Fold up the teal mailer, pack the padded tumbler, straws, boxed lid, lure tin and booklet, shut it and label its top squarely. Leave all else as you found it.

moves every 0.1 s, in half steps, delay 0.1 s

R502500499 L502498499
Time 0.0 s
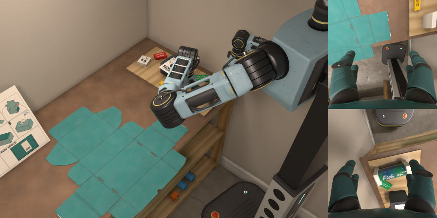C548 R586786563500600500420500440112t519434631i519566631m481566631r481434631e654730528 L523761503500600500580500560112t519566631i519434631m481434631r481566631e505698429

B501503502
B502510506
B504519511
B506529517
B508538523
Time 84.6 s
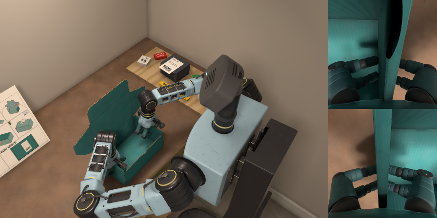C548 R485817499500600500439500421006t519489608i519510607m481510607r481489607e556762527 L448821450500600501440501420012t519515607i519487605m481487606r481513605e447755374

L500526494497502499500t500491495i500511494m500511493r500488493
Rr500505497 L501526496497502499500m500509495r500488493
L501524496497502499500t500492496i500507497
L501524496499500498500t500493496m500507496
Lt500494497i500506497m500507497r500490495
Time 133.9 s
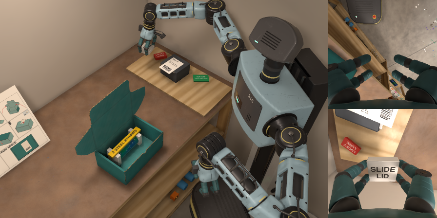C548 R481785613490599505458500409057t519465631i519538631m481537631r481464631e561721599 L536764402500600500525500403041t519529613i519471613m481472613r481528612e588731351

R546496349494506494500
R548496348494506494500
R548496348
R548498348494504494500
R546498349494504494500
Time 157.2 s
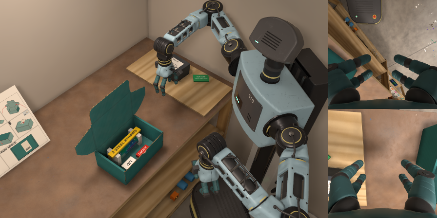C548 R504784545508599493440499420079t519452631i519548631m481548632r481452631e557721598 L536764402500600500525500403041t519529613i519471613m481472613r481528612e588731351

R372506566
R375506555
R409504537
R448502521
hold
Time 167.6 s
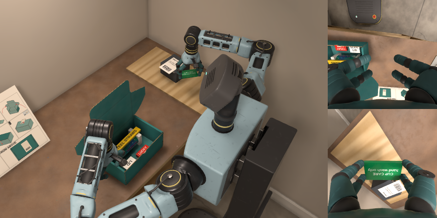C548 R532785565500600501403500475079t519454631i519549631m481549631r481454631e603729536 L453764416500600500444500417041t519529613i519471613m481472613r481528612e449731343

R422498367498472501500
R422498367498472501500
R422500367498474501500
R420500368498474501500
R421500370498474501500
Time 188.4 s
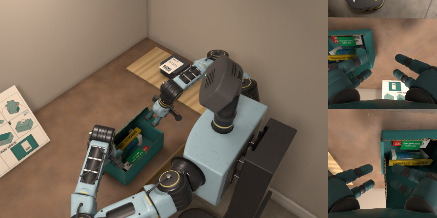C548 R495781492475595518440500420033t519475610i519525610m481525610r481476610e559743537 L446778429492599513435505424048t519532616i519468615m481468616r481532616e447736347

R546486546489500485500t500498502i500502502m500503502r500497502 L442484514505534475500t500505505i500493507m500493507r500506507
R549492549492500488500t500498501i500502501m500502501r500498501 L443484525507536475500t500505506i500495506m500495506r500505506
R549496547493500490500t500498502i500503502m500503502r500497502 L445484530508538472500t500504507i500495508m500495508r500505508
R546498538493500490500t500498501 L445484532508538472500t500503508i500496508m500496508r500505508
R541498531493500490500t500495504i500505504m500505504r500495504 L444484535510538472500t500505507i500495507m500495507r500505507
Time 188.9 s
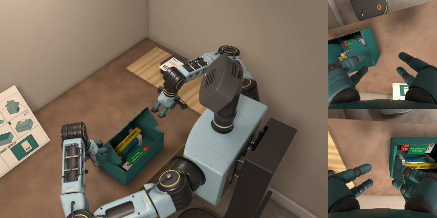C548 R504779500485598511440500420039t519472612i519528612m481528612r481472612e570739540 L435776433514598516421520442067t519541625i519458626m481458626r481542626e446736350

R536498522493500490500 L446486534510538474500t500505504i500496504m500496504r500504504
R534498514493500490500t500494505i500506505m500506505r500494505 L449486537510538474500t500506502i500495502m500495502r500504502e481494579
R530500507493500490500t500496503 L456488539509536474500t500505501i500496501m500496501r500504501e484496589
R528500502493500490500t500494504i500506505m500506505r500494505 L463488543507534477500t500504500i500496500m500496500r500505500e487492597
R527500498492500488500t500496503 L476490550508530479500t500504500i500495500m500495500r500505500e492494599
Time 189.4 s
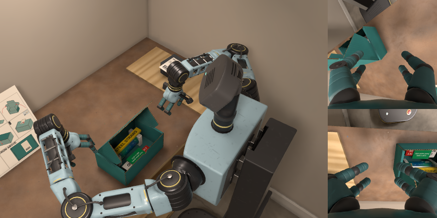C548 R510779504491599506440500420053t519465618i519534618m481534617r481466617e579737540 L425773440537592515415540465082t518549631i519451631m481451631r481548631e443737364

R524500497492500488500t500496505i500505506m500505506r500495506 L488490554508526479500t500506500i500494500m500494500r500506500
R523500493492502488500t500497505 L507494563507520481500i500494500m500494500r500505500
R522500491493502490500t500497506i500504507m500504507r500496507 L524496570505514484500t500505500i500494500m500494500r500506500
R522500489493500490500t500497505 L544500578503510489500t500504500i500495500m500495500r500505500
R522500489493500490500t500497506i500504507m500504507r500496507 L558502584503504491500t500506500i500494500m500494500r500506500
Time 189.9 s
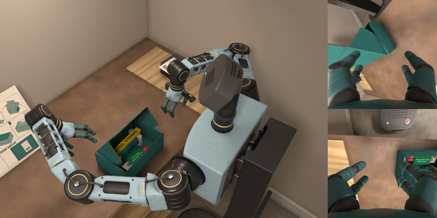C548 R514779503499600501439500420066t519459625i519541625m481541625r481459625e581736540 L424772451552585512418553480096t518556631i519444631m481444631r481556631e442736382

R521500487493500490500 L568504590503502491500i500495500m500495500r500505500
R521500487493500490500t500496503i500504503m500504503r500496503 L573504590503500491500t500505500i500494500m500494500r500506500
R519500486492500488500 L573504592503500491500t500505500i500494500m500494500r500506500
R519500488490500488500t500496500i500504500m500504500r500496500 L572510588503500489500i500496500m500496500e526502567
R519500486490500488500t500498500i500503500m500503500r500497500 L570532581505498488500
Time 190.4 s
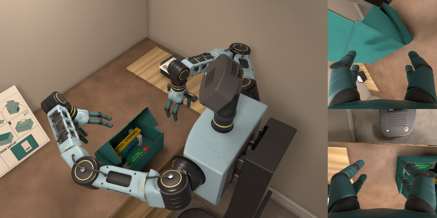C548 R518779501506600496439500420077t519453631i519546631m481546631r481454631e581737540 L437772469557581513421559482112t518565631i519435631m481435631r481565631e445737396

R519500488493500490500 L561552567504498486500
L543550543
R508498493
R505498494
hold
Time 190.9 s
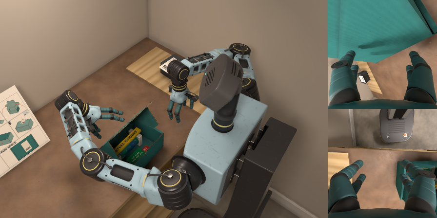C548 R521780499511599492439500420081t519452631i519548631m481548631r481452631e581737540 L446780480563577514425564483112t518566631i519434631m481434631r481566631e449740405

hold
hold
L501524496
L500550494499498503500
L499572492499498504500
L501576491498498507500
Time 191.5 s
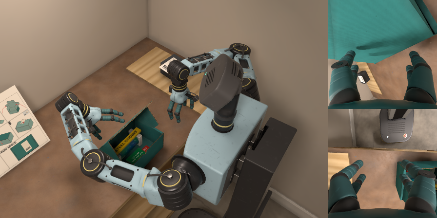C548 R521779499511599492440500420081t519452631i519548631m481548631r481452631e581737540 L446783480562577515425564482112t518566631i519434631m481434631r481566631e450742405

L506570492497498518500
L513560494495498529500
L518546496491498538500
R503502491497500499500 L520534498491498545500i500505502
R509510455490498488500 L521526500491500545500i500506503
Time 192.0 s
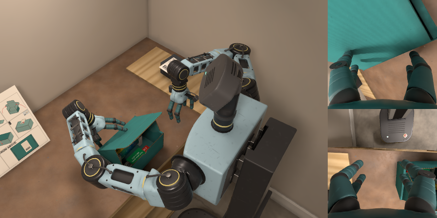C548 R521779499511599492440500420081t519452631i519548631m481548631r481452631e581737540 L447796479553584513419554480112t518566631i519430629m481434631r481566631e450747402

R517520415483498478500e442526497 L517522501491500543500i500507503e493490492
R523528380478496469500e418538493 L515520501491500538500i500508504e496488499
R520530364475496468500 L513520500493500536500i500508503
R497524365479496473500 L508514499494500527500i500508503
R468518374486498481500 Li500508503
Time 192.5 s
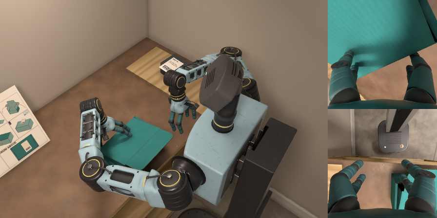C548 R524783484524596483441500419081t519452631i519548631m481548631r481452631e571742539 L450800479529595507407530477112t518566631i519432630m481434631r481566631e449746400

R443510382492500488500
R430508384494500494500 Li500507503
R423506384494500495500
R424508386495500497500
R425510390495502497500 L502500499
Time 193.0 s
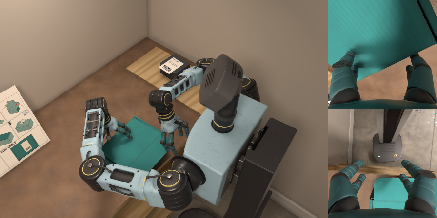C548 R515786461534591477442501419081t519452631i519549631m481548631r481452631e546750530 L450801479523597506406523477112t518566631i519434631m481434631r481566631e449745400

R429514397495502497500 Li500507502
R439526412495502497500
R450540434495502497500
R460552454495500497500
R468554470495500497500
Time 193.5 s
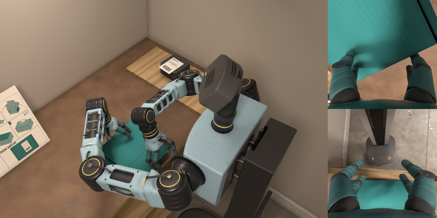C548 R502789442537589474442501419081t519452631i519549631m481548631r481452631e529753515 L450801479523597506406523477112t518566631i519434631m481434631r481566631e449745400

R480542483
hold
hold
hold
R500500500
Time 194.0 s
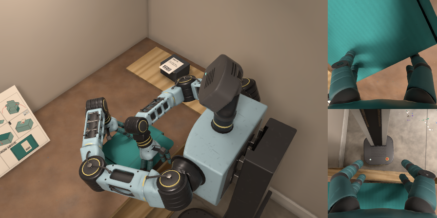C548 R498797438539588473442500419081t519452631i519549631m481548631r481451631e527756510 L450801479523597506406523477112t518566631i519434631m481434631r481566631e449745400

Li500506502
R500502500
R500512500
R498526501
R498534501503500503500 Li500505502
R499536503506500506500
R497538503511500513500
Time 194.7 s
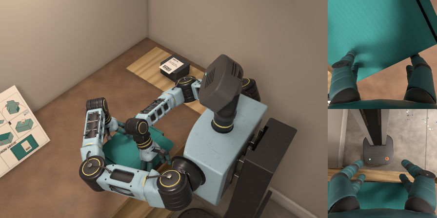C548 R498800438538588472441500419081t519452631i519549631m481548631r481451631e528757510 L450801479522597506406523476112t518566631i519436632m481434631r481566631e449745400

R497542503515500520500 L499498498500500500500i500502501
R493544504519500527500 L499496498502500493500
R494544506523500533500r500501501 L497492499505500488500i500501501
R492536507527500538500e495488506 L495490497505500482500i500501500
R492528507528498542500e493484504 L495488497506500479500i500498499
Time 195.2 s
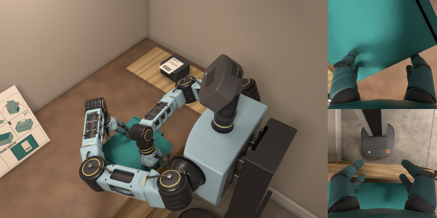C548 R496808439526595482441501419081t519452631i519549631m481548631r481451631e528757510 L450801479525597506406526477112t518566631i519438633m481434631r481566631e449745400

R490510507528498543500e488478502 L495488497505500475500i500497499
R488496510528498542500 L492486496506498473500i500497499
R485484511527500540500 L491486497507498470500
R481476514524500534500 L490486495509498468500t501497501i500499499
R476470518519500526500m500501501 L492486494509498468500t502494502
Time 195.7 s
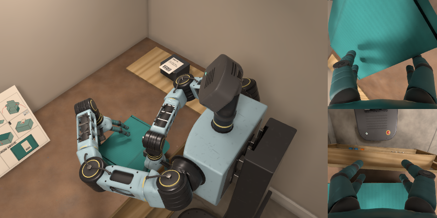C548 R494810441500600500442500419081t519452631i519549631m481548631r481451632e526754510 L448798479540591510411541478112t517571629i519435632m481434631r481566631e449746400

R471466522 L494486495507498468500t502491503
R468462525 L496488495506498467500t503489505
R466462525r500501499 L496488495507498468500t503487505
R468464525497502497500 L501490496505496475500t503486506
R468464525494502494500 Lt503486505
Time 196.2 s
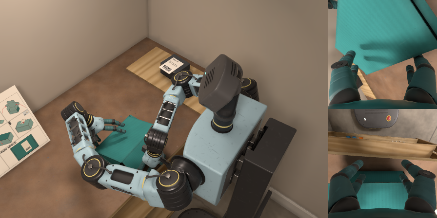C548 R489804445489599508442500418081t519452631i519549631m481549632r481451632e524749511 L446796478558581514422559482112t518572628i519434631m481434631r481566631e450747403

R468466525489502485500m500500499 L506496498t502488504
R468468525484502476500
R461470529480500469500 Lt501492503
R458474532475500466500
R466480525479500473500 Lt501494502
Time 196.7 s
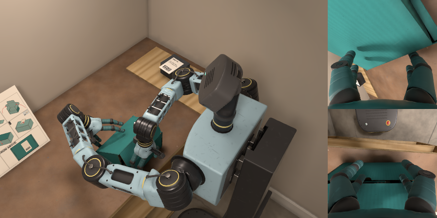C548 R483798449499600501441500419081t519452631i519549631m481548631r481451631e524747513 L446795478562577516426564482112t520563632i519434631m481434631r481566631e451747403

Rm500501500r500502501 Lt500495502
hold
Lt500497501
Rm500501500 Lt500497501
Rr500501500 Lt500497501
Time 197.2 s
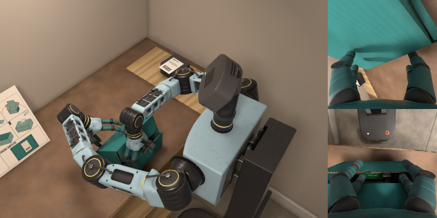C548 R478796452511599492441500419081t519452631i519549631m481548631r481452631e524747513 L446795478562577516426564482112t519563632i519434631m481434631r481566631e451747403

Rm500501500 L506500500498500501500t500498501
L508502499496500508500
L511506501496500514500t500498500
Rm500501500r500500499 L513508500495500518500t500498500
R502500499501500502500r500499500 L513508502495500518500t500499500
R502500499508500512500 L513508500495500518500
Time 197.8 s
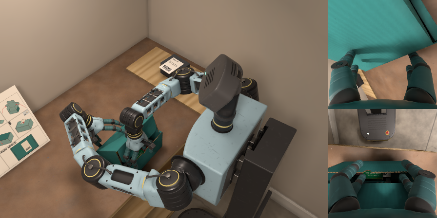C548 R478796452511599492441500419081t519452631i519549631m481549631r481452631e524747513 L446796478558580515422560481112t519564632i519434631m481434631r481566631e450747402

R506504498518500524500 L513508502496498520500t500500501
R508504498525500534500 L513510502496498520500t500501500i500501501
R511504494529500539500 L513508502495498518500
R511502494526500536500 L511510501495500518500i500503502
R512500492520500529500 L509508501495500516500
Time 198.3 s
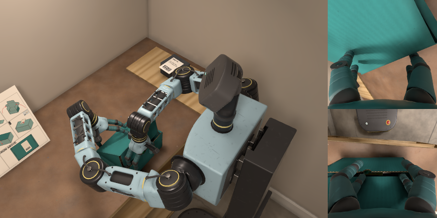C548 R479797452496600503441500419081t519452631i519549631m481549631r481451631e524746513 L448797478548587513416549479112t518565632i519432630m481434631r481566631e449747400

R526496483512500519500e492490496 L507508502i500504502
R541492477 L507506502497500509500
R553488487501500502500 L509510501497500516500t500500499i500505502e497492499
R557484507499500496500m500499500 L511512501495500525500
R558480525498500494500 L513516502493500532500i500505502
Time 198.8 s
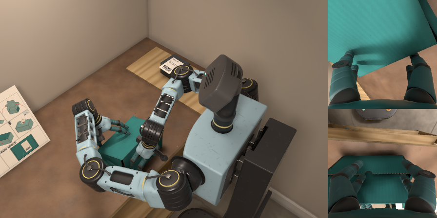C548 R483796449483598512441500419081t519452631i519549631m481549631r481451631e523744513 L448798479541591510412542478112t518566631i519432631m481434631r481566631e449747400

R558478536496500495500 L513516502492498534500i500505502
R556478539496500493500 L511516503493498532500
R555478541496500493500 L509514503494498527500i500505501
R557478541 L507510502495500518500t501500501
R554478539498500494500
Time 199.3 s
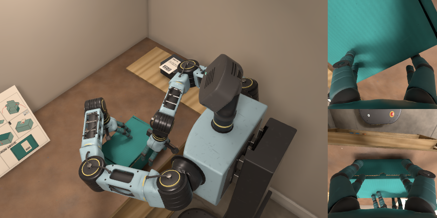C548 R494792455486599510441499419081t519452631i519549631m481549631r481451631e530743521 L450801479522597506406523476112t518566630i519434631m481434631r481566631e448745400

R541484529498500494500 Li500503501
hold
Lt500498501i500502501
hold
Li500502501
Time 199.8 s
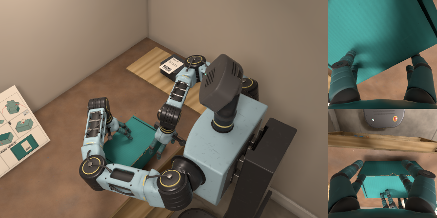C548 R501790460489599508442500419081t519452631i519549631m481549631r481451631e536742526 L450802479519598505405519477112t519567631i519435631m481434631r481566631e449745400

Lt500498501i500502501
R503498501 L502496499500498500500
R508494512 L497470499501498491500
R516490524497500499500 L492438501505498482500
R524488534497500497500 L486408494507500475500t500499500i500499500
R525486540 L481394487507500475500t500496499i500503499m500505500r500495500
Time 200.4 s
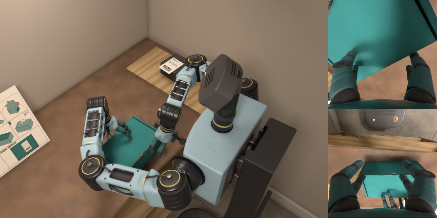C548 R502789462489599508442500419081t519452631i519549631m481549631r481451631e537742527 L449799479522597505406523476112t519565632i519436632m481434631r481566631e448744400

R525486540496500495500 L480398477505500482500t500495501i500507502m500509503r500491503
R525486540 L480408469t500497499i500503499m500504500r500496500
R525486540498500494500 L482420457501498496500t500497499i500503499m500503499r500497499
R526486542498500494500 L488428449498494501500e480470458
R526486542 L494438435495488504500t500496500i500503499m500503499r500498499
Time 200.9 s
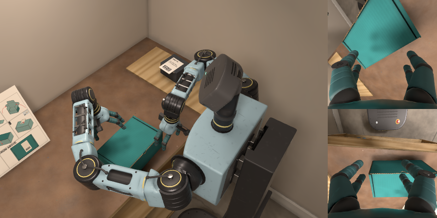C548 R506787470491599505442499419081t519452631i519549631m481549631r481451631e547740533 L446780475533594509409534477104t519560631i519440632m481440632r481560632e445738396

R526486542498500494500 L500446420494480508500t500495500i500504500m500504500r500496500
R525486540 L507456403491472511500t500495500i500505500m500505500r500495500
R525486540498500494500 L515466388490464514500t500495500i500505500m500505500r500495500
R525486540 L521474380486458515500t500496500i500505500m500505500r500495500
R525486540496502495500 L523480375486456517500t500495500i500505500m500505500r500496500
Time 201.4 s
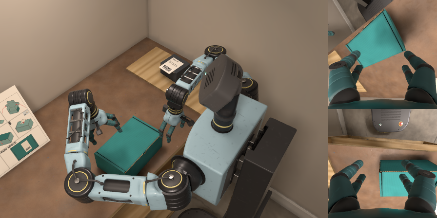C548 R511784478495600504442500419081t519452631i519549631m481549631r481451631e558738538 L445770460526596510411528463091t519553631i519446631m481445631r481555631e442735381

R525486540 L525484374485454517500t500496500i500505500m500505500r500495500
R525486540496500495500 L525484374485454517500t500495500i500505500m500505500r500495500
R526486542 L528484376485454517500t500496500i500505500m500505500r500495500
R526486542498500494500 L528484376484454516500t500495498i500505499m500505500r500495500
R526486542 L528486376484454516500i500505498m500505498r500495499
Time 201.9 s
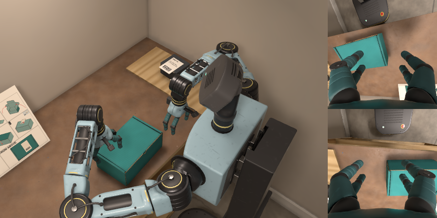C548 R516781486497600501442499419081t519452631i519549631m481549631r481451631e569735540 L449766437511599507424513436078t519547631i519453631m481452631r481548631e443732359

R525486538499500496500 L525486381486456515500t500498500i500503500m500503500r500497500
R519490527499500496500 L518490412489468512500t500494499i500509500m500509500r500491500
L511494448492480507500t500500499i500500499m500501499r500498498
hold
R501500504 L502500493
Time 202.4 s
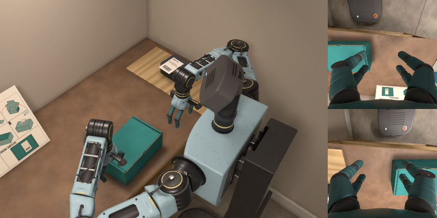C548 R520779493500600500441500419081t519452631i519549631m481549631r481451631e579733541 L453764417500600502442501418064t519540629i519460630m481460631r481541631e449729342

Lt500501500r500502499
hold
hold
hold
R494500542503502497500t500503500i500496500m500497500r500503500
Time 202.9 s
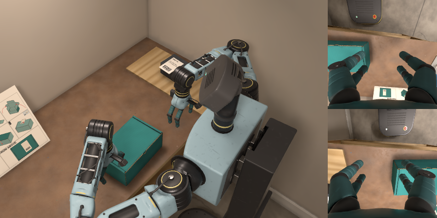C548 R520779493500600500441500419081t519452631i519549631m481549631r481451631e579733541 L453764416500600500444500417070t519543629i519457629m481457629r481543629e449728342

R487500586508504493500t500507501i500490501m500490501r500509501
R482502623512506490500t500503500i500497500m500497500r500502500
R481502638513506489500t500508500i500489500m500489500r500511500
R482502642515504489500t500501497i500499496m500499496r500502496e515490500
R480502643517504488500t500504500i500494500m500494500r500506500e503488501
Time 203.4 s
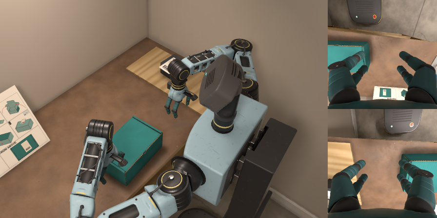C548 R517779508505600504440506420069t519457631i519542631m481542631r481457632e582732541 L453764416500600500444500417070t519543629i519457629m481457629r481543629e449728342

R480502643517504488500t500499496i500501494m500502495r500499495 Le500492500
R478502643517506488500t500501499i500499500m500499500r500501500
R478502643517506488500t500507499i500490499m500489499r500511499
R480502643517506488500t500503492i500498491m500498491r500502491
R480502643518506490500t500502491i500500491
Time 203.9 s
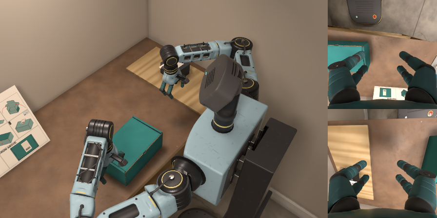C548 R513780536513598513438518424060t519461628i519537628m481538629r481462629e581730541 L453764416500600500444500417070t519543629i519457629m481457629r481543629e449727342

R480502643518504490500t500500491i500503491m500503491r500497491
R479502645518504490500t500504493i500498493m500498493r500502493
R478502643517504488500t500506494i500495494m500495494r500505494
R478502643517506488500t500507494i500493494m500493494r500507494
R480502643519506488500t500505496i500494495m500494495r500506495
